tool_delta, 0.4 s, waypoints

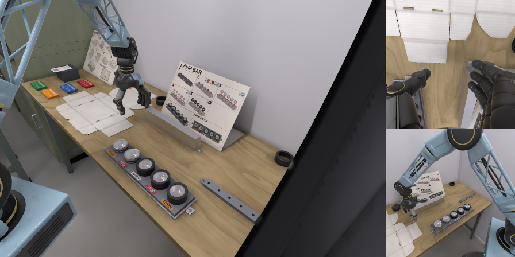R -267 534 919, 1 100 1, 68 -2 73, 94, tips 0 -60 175, 30 56 178, 0 57 178, -30 56 178. Camera 1487, 2 58 82, 100 -4 0

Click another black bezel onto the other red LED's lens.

R572604507499501500499t500500500i500501500m500500500r500501499
